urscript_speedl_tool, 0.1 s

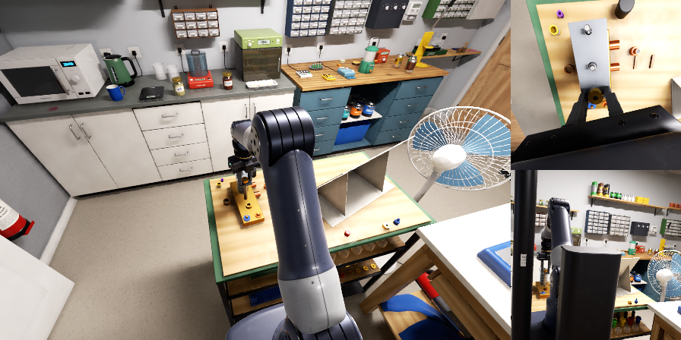R -40 600 593, 0 100 0, 88 0 48, 33. Base. Camera 759, 0 68 73, 100 0 0

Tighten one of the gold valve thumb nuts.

speedl(in_tool([0.002, 0.004, 0.005, 0.00, -0.01, -0.35]), a=5)
rq_move(163)
set_base([0.000, 0.000, 0.00])
